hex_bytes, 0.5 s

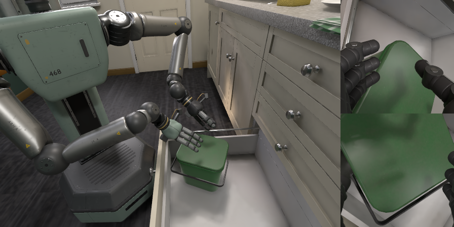R 15 548 557, 56 82 11, 65 -35 -68, 121, tips 0 -70 145, 23 68 146, 0 68 147, -23 68 146. L 143 543 651, 64 62 -44, 2 -59 -80, 44, tips 0 32 145, 23 -30 147, 0 -30 147, -23 -30 147. Camera 810, -6 57 82, 99 10 0

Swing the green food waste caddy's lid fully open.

7927BF8BD8008008000B58008008008008008008008008008008008008007FF7FF800800800A73800800800800800800800800800800800800
